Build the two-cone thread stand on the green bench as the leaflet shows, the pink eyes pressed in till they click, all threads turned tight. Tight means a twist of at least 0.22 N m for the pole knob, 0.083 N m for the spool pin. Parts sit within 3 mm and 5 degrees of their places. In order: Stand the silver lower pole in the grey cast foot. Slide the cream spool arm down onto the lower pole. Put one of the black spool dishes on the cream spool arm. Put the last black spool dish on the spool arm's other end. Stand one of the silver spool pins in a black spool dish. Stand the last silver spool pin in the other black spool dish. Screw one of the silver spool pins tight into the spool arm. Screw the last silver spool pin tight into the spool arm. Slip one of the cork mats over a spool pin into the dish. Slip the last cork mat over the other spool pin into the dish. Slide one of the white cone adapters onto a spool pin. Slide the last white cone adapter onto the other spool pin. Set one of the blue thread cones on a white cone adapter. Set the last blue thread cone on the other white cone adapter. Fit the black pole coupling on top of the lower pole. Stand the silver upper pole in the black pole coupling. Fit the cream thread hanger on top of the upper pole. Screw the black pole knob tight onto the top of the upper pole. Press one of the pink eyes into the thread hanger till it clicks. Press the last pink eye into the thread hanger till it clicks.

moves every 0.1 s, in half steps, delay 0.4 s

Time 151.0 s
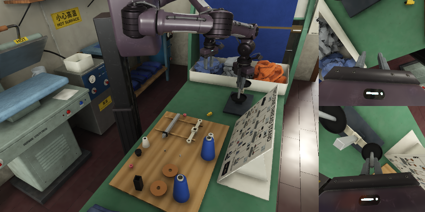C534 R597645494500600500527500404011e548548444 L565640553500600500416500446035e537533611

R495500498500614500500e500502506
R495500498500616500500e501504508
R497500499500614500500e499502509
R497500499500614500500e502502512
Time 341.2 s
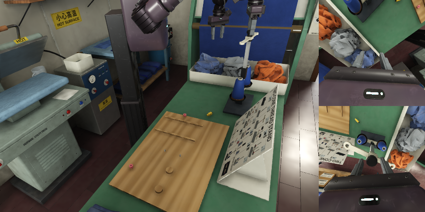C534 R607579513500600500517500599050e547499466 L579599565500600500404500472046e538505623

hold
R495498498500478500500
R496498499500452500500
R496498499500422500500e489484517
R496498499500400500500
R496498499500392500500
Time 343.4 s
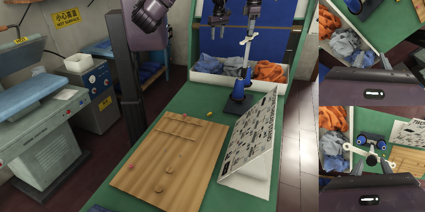C534 R605579513500600500489500401050e541491469 L579599565500600500404500472046e539505623

R497500497500394500460e502504506
R497498497500416500460
R499498496500444500460e504506505
R497498497500472500500
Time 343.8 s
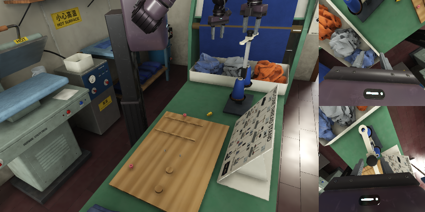C534 R606579513500600500560500420050e541491469 L579599565500600500404500472046e539505623

R497500497
hold
R497500499500502500465
hold
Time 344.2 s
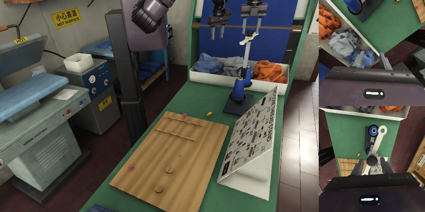C534 R606579512500600500596500473050e540491469 L579599565500600500404500472046e539505623

hold
hold
hold
R497500497502522499500
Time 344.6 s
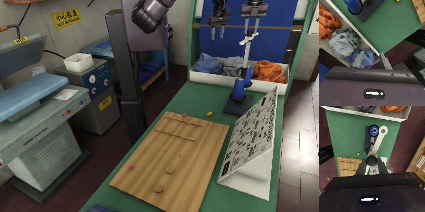C534 R606579512499600499597500474032e541491470 L579599565500600500404500472046e539505623

R495500498502548499500
R495500498502576499500
R495500498500600500500
R496500499500610500500
R496500499500612500500
R496500499500612500500e513520500
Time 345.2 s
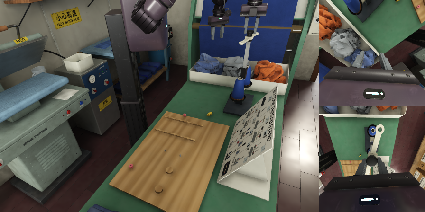C534 R606579512500600500591500458032e541492468 L579599565500600500404500472046e539505623

R496500499500612500500e506510504
R497500499500612500500e503506508
R497500499500612500500e501504508
R497500499500612500500e501504508
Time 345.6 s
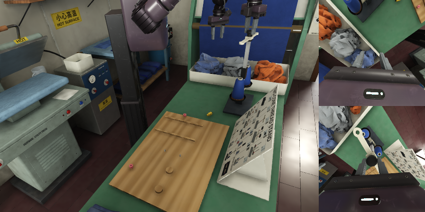C534 R606579513500600500533500406032e545497466 L579599565500600500404500472046e539505623

R497500499500612500500e503506508
R497500499500610500500e503504509
R497500499500612500500e503506509
R497500497500612500500e503506509
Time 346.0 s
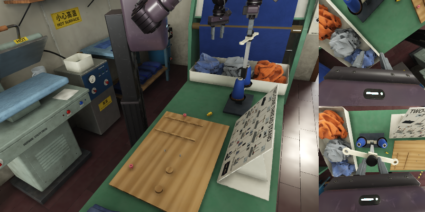C534 R606579513500600500450500413032e546498466 L578599565500600500404500472046e539505623

R499500496500612500500e503506509
R499500496500612500500e503506509
R499500496500612500500e502504510
R498500494500612500500e503504508
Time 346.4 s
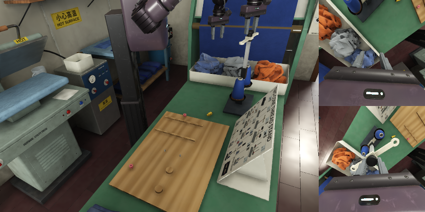C534 R606579513500600500402500480032e546498466 L579599565500600500404500472046e539505623

R496500495500612500500e504508505
R496500495500612500500e504508505
R496500495500608500518
R496500495500584500500e510516503
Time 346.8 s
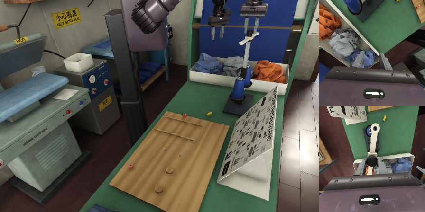C534 R606579513500600500420500560032e546498466 L579599565500600500404500472046e539505623

R496500495500554500500
R497500497500526500500
R495498498502508499500
R496498499
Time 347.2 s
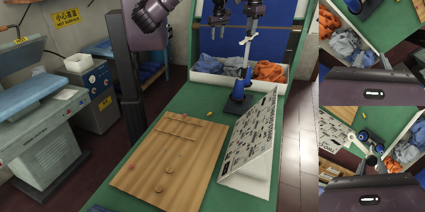C534 R607579513500600500491500600032e547500466 L579599565500600500404500472046e539505623

R497498497500500500500
hold
hold
R497500499500478500500
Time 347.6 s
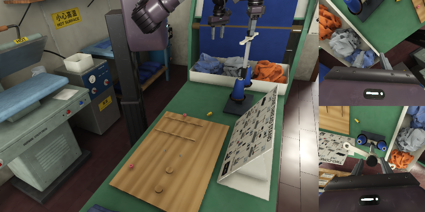C534 R606579513500600500517500599050e548501465 L579599565500600500404500472046e538505623

R496500499500452500500
R495498498500424500500
R496498499500402500500e487480516
R496498499500392500500
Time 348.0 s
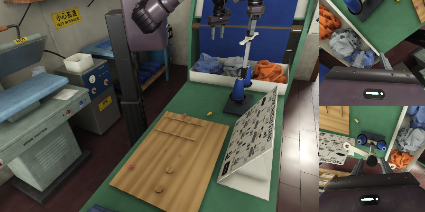C534 R607579513500600500517500598050e548501465 L579599565500600500404500472046e538505623

R496498499500390500500
R495500498500390500500e483480517
R495500498500390500500
R495498498500392500500e493492509
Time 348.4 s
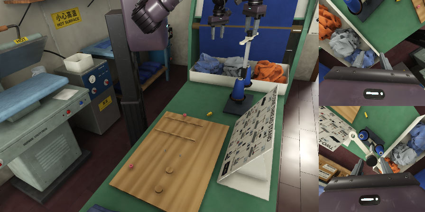C534 R607580513500600500464500593050e546498467 L579599565500600500404500472046e538505623

R495498498500392500500e499500504
R494498496500390500500e501502504
R494498496500390500500e501504502
R495498498500390500500e503504501
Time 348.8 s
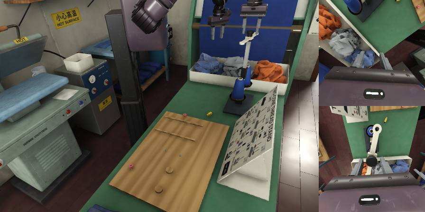C534 R606580513500600500406500535050e541492470 L579599565500600500404500472046e539505623

R495498498500390500500e501504504
R496500495500390500500e501504504
R496500495500390500500e503504503
R496498495500392500500e505504502
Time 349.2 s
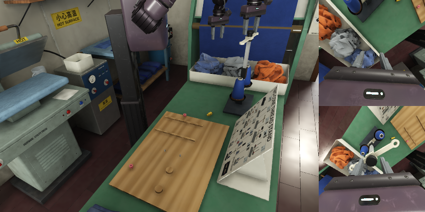C534 R606579513500600500411500455050e541492469 L579599565500600500404500472046e539505623

R496498495500390500500e501504504
R497500497500390500500e502504506
R499498496500390500500e502504506
R499498496500390500500e504506505
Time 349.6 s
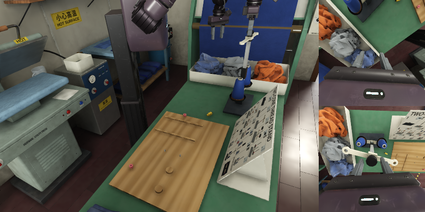C534 R605579513500600500474500403050e541491469 L579599565500600500404500472046e538505623

R499500496500390500500e506508504
R499500496500392500500e504506505
R499498496500390500500e503504508
R497498497500390500500e503504508
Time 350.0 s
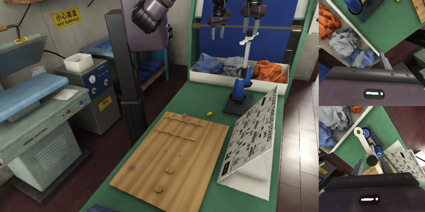C534 R606579513500600500554500416050e540491469 L579599565500600500404500472046e539505623

R497498497500390500500e505506507
R497500499500390500500
R499500498500396500492
R497498499500420500500
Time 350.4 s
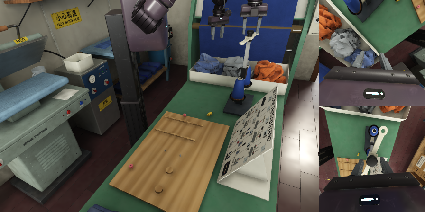C534 R606579512500600500599500484050e540491469 L579599565500600500404500472046e539505623

R497496499500446500500
R497498497500472500492
R497500497500492500492
R497500497500500500492
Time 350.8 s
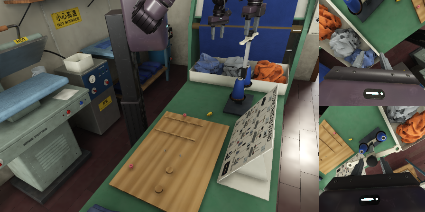C534 R606580512500600500579500561050e539490471 L579599565500600500404500472046e538505623

R497500497500502500492
hold
hold
R497500497500522500492
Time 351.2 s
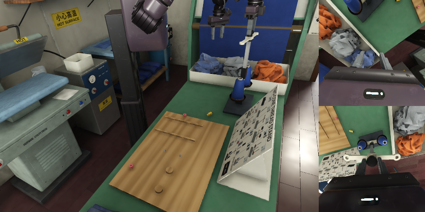C534 R606579513500600500561500579034e537488472 L579599565500600500404500472046e538505623

R497500497500550500500
R496500495500580500500
R496500495500604500500
R494500496502614499500
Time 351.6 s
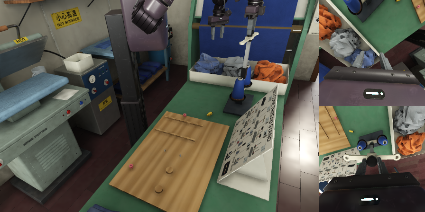C534 R606579513500600500563500578032e537488472 L579599565500600500404500472046e538505623

R495500498500614500500
R495500498500614500500
R494500500500614500500
R493500498502614499500
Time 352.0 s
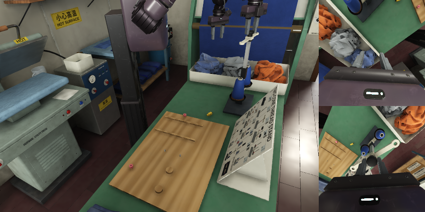C534 R606579512500600500597500523032e540491470 L579599565500600500404500472046e538505623

R495500498502616499500e512516498
R496500499500616500500e507510506
R496500499500614500500e505506509
R496500499500616500500e501502508
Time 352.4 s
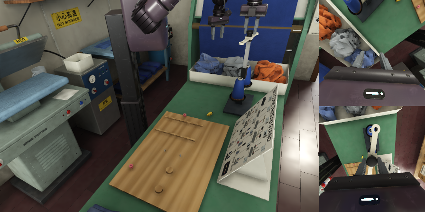C534 R606579512500600500586500450032e545496467 L579599565500600500404500472046e538505623

R496500499500612500500e501502508
R497500499500588500500e502504510
R497500499500562500500
R497500497500534500500
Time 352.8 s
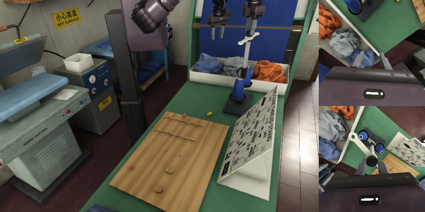C534 R606579513500600500518500402032e546498465 L579599565500600500404500472046e538505623

hold
hold
hold
R497500497500484500500
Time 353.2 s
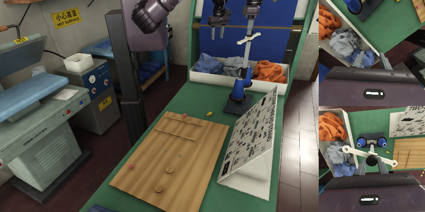C534 R605579513500600500453500412032e546498466 L579599565500600500404500472046e538505623

R497500497500462500500
R497500497500442500500
R497500497499432498500
R497500497499450498500
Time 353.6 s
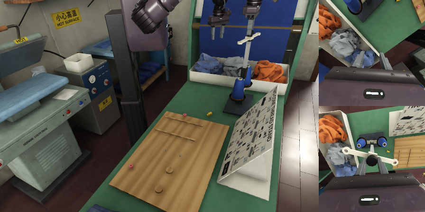C534 R606579513500600500452500412032e546498466 L579599565500600500404500472046e538505623

R497500497500476500500
R497500497500492500500
hold
hold
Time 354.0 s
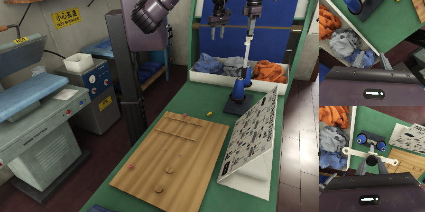C534 R606579513500600500489500401032e544496467 L579599565500600500404500472046e538505623

R497498497500514500500
R497498497500528500500
R497500497500528500500
R495500498500520500500
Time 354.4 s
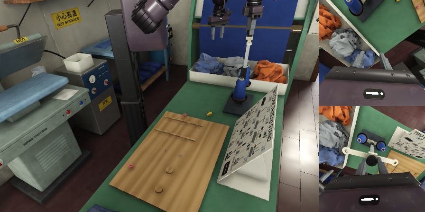C534 R606579513500600500500500400032e544496467 L579599565500600500404500472046e538505623

R495500498500510500500
hold
R497500497500494500500
R497500497500488500500
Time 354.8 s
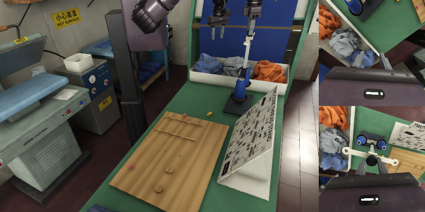C534 R606579513500600500483500401032e545497467 L579599565500600500404500472046e538505623

R497500497500490500500
hold
hold
hold
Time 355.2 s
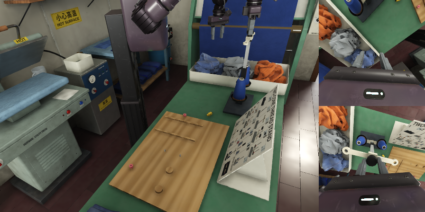C534 R606579513500600500484500401032e545497466 L579599565500600500404500472046e538505623

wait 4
R497500497500514500490
R497500497500526500500
R497500497502526499500
R497500497502522499500
R496500499500512500500
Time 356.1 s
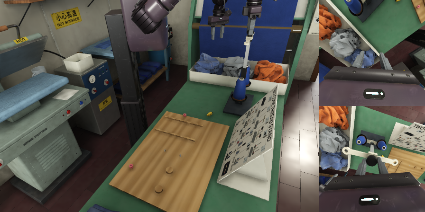C534 R606579513500600500487500401032e545497467 L579599565500600500404500472046e538505623

hold
hold
R497500497
hold
